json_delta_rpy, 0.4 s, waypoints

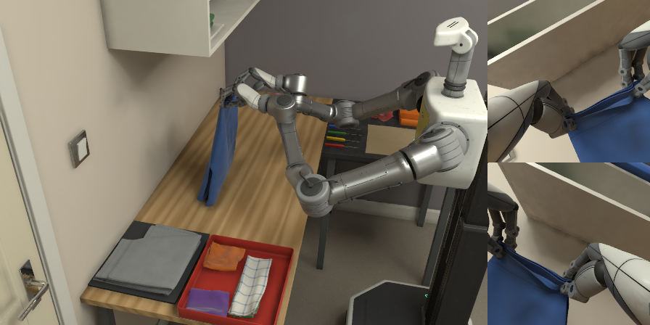R 797 -121 437, 80 22 -55, 58 -9 81, 0, tips 17 39 135, 26 54 136, 7 56 138, -11 52 132. L 800 28 450, 79 -17 -59, -58 9 -81, 0, tips 17 -42 135, 26 -56 136, 9 -58 137, -11 -51 132. Base. Camera 346 1570 1195, 21 -82 -53, -97 -24 0

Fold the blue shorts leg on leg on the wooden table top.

{"right": {"position": {"x": -52.5, "y": 7.7, "z": -47.5}, "rotation": {"roll": 0.1, "pitch": 1.4, "yaw": 0.0}, "thumb": {"thumb_x": 6.0, "thumb_y": 44.9, "thumb_z": -25.0}, "index": {"index_x": -8.2, "index_y": -26.7, "index_z": -14.9}, "middle": {"middle_x": -1.8, "middle_y": -17.2, "middle_z": -9.6}, "ring": {"ring_x": 0.0, "ring_y": -0.3, "ring_z": -0.1}}, "left": {"position": {"x": -53.2, "y": 8.3, "z": -48.5}, "rotation": {"roll": 0.4, "pitch": 1.3, "yaw": 0.0}, "thumb": {"thumb_x": 6.5, "thumb_y": -44.9, "thumb_z": -25.9}, "index": {"index_x": -8.1, "index_y": 27.7, "index_z": -14.5}, "middle": {"middle_x": -3.5, "middle_y": 18.1, "middle_z": -9.9}, "ring": {"ring_x": 0.0, "ring_y": -0.8, "ring_z": 0.0}}, "base": {"forward": -0.1, "left": 0.0, "turn_left": 0.0}}
